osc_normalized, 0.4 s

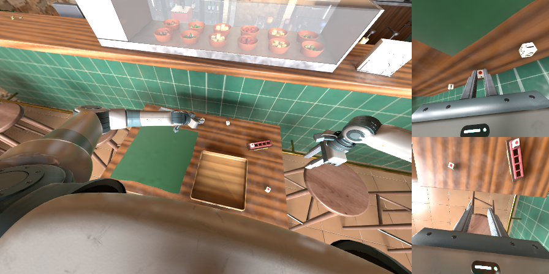R 474 -399 932, 0 0 -100, 100 -4 0, 44. L 702 185 799, 61 -36 -70, 50 86 1, 19. Base. Camera 123 15 1543, 52 12 -85, 23 -97 0

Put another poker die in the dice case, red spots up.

[0.000, 0.000, 0.000, 0.000, 0.000, 0.000, 0.32, -0.003, -0.023, 0.195, -0.018, 0.018, 0.014, 0.83, 0.000, 0.000, 0.000]
